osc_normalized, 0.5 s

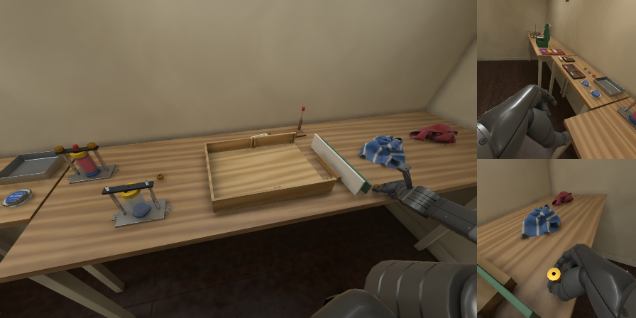R 253 -777 14, 67 -4 -74, -6 -100 0, 12, tips 15 29 124, 16 68 125, 6 44 71, -10 40 63, -21 39 57. L 413 448 239, 67 -23 -71, -32 -95 0, 40, tips 15 -8 124, 15 -84 125, 6 -43 74, -10 -40 66, -21 -39 59. Base. Head -27 39. Camera 65 -40 580, 69 -35 -64, -46 -89 0

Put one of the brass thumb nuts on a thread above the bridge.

[0.008, 0.024, 0.177, 0.002, -0.002, 0.027, 1.00, 0.000, 0.007, -0.001, -0.003, -0.013, -0.005, 0.001, 0.001, -0.030, 0.001, -0.001, -0.026, -0.001, 0.003, -0.017, 0.000, -0.002, 0.001, 0.000, 0.000, 0.000, 0.15, 0.000, 0.000, 0.000, 0.000, 0.000, 0.000, 0.000, 0.000, 0.000, 0.000, 0.000, 0.000, 0.000, 0.000, 0.000, 0.000, 0.000, 0.000, 0.000, 0.000]
